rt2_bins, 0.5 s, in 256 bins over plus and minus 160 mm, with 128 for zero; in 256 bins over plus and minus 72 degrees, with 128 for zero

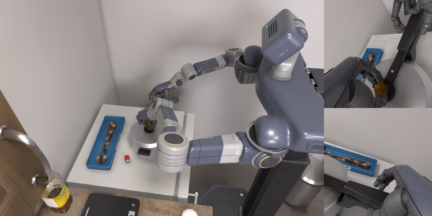R 502 -230 1003, 19 35 -92, 98 -11 17, 44, tips 15 17 125, 23 76 125, 7 76 125, -10 40 66, -21 39 60. L 515 -53 1017, 1 1 -100, -77 63 0, 22, tips 16 -28 124, 24 -65 125, 6 -65 125, -10 -42 56, -22 -41 51. Base. Camera 312 736 1894, 13 -72 -68, -99 -15 -2

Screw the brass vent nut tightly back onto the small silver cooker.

0 128 128 128 128 128 128 138 128 128 128 128 128 128 128 128 128 128 128 128 128 128 128 128 128 129 128 128 64 237 127 131 129 128 127 129 128 127 129 128 128 128 128 127 128 128 128 128
